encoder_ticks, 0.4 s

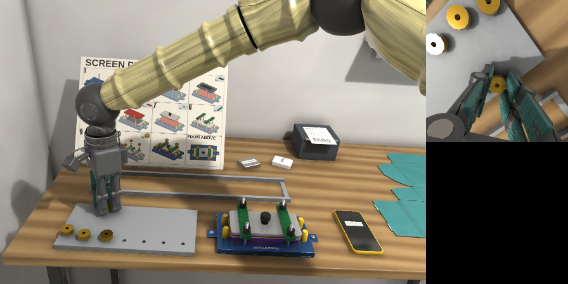R joints 111 2 46 74 -52 -59 -40, 840 106 36, -2 0 -100, 100 5 -2, 21. Torso joints 644. Base. Camera 172 249 533, 76 -47 -46, -49 -87 7
3306,2068,2567,2890,1459,1379,1589,21,644,0,0,2048

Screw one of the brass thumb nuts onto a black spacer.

3320,2072,2568,2900,1462,1376,1588,14,644,0,0,2048
